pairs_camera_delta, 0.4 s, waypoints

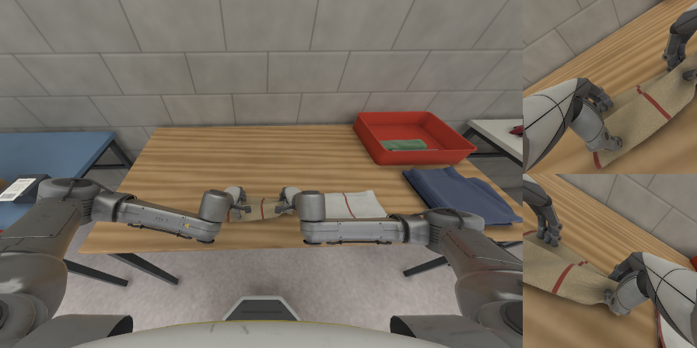R 91 137 710, -14 65 74, -4 -75 65, 5, tips 19 49 127, 23 66 132, 7 73 133, -11 83 131. L -81 135 710, 14 65 75, -3 76 -65, 62, tips 12 -11 134, 25 -89 136, 6 -89 135, -11 -88 131. Base. Head 0 49. Camera 642, 0 -66 -75

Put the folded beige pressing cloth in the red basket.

R: position x=+0 y=-1 z=-1 rotation rx=-0.4 ry=+0.0 rz=+0.1 grip=-5 thumb thumb_x=+0 thumb_y=+12 thumb_z=-4 index index_x=-1 index_y=-14 index_z=-3 middle middle_x=-1 middle_y=-13 middle_z=-2 ring ring_x=+0 ring_y=-17 ring_z=+0 | L: position x=+0 y=+0 z=+0 rotation rx=-0.5 ry=-0.4 rz=+0.0 grip=-13 thumb thumb_x=+1 thumb_y=-6 thumb_z=+0 index index_x=+0 index_y=+7 index_z=-1 middle middle_x=+0 middle_y=+8 middle_z=+0 ring ring_x=+0 ring_y=+8 ring_z=+0 | base forward=+0 left=+0 turn_left=+0.0
